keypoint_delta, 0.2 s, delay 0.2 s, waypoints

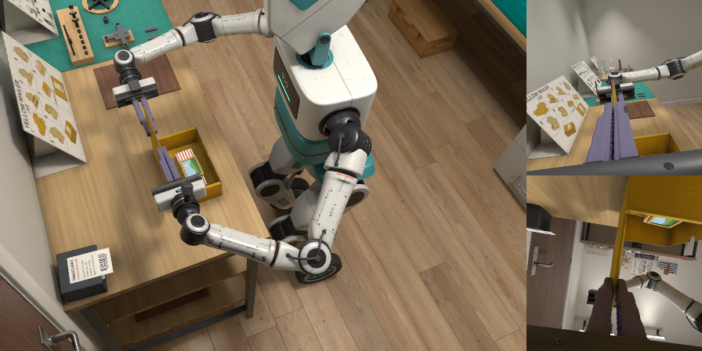R -278 1251 931, 41 17 -90, 91 0 42, 7. L -218 1155 786, -40 8 91, 92 0 40, 2. Base. Camera 1424, 4 85 53, 100 -5 0

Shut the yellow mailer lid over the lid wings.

R501500500505500502492500496 L503503501493502497502498500 B500500500
